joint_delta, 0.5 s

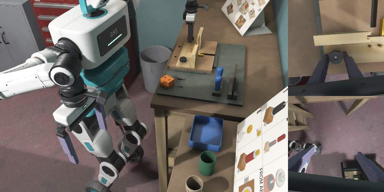R joints -4 105 26 105 -69 106 -158, 346 -448 1101, 0 0 -100, 0 -100 0, 128. L joints 101 109 -100 109 86 -92 -163, 272 557 911, 0 1 -100, 28 -96 -1, 43. Torso joints 357. Base. Camera 775 -795 1707, -41 64 -65, 87 48 -7

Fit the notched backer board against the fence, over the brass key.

L500500500501500500490508 B500500500
